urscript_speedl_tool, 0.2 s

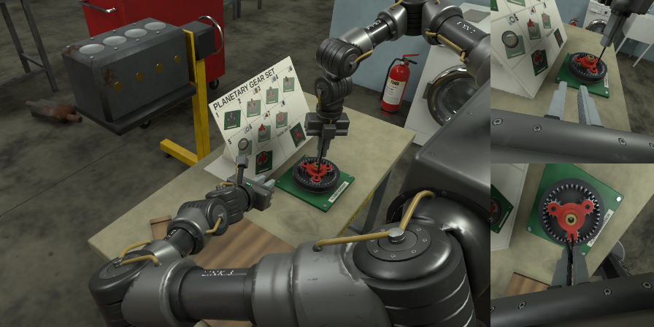R 225 667 853, -1 100 0, 100 1 3, 5. L 62 678 736, 49 38 79, 85 0 -53, 19. Base. Camera 821, 1 64 77, 100 -1 0

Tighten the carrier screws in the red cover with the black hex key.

speedl(in_tool([0.000, -0.001, 0.037, 0.00, 0.00, -0.10]), a=5) # right
rq_move(254) # right
speedl(in_tool([0.000, 0.000, 0.000, 0.00, 0.00, 0.00]), a=5) # left
rq_move(212) # left
set_base([0.000, 0.000, 0.00])
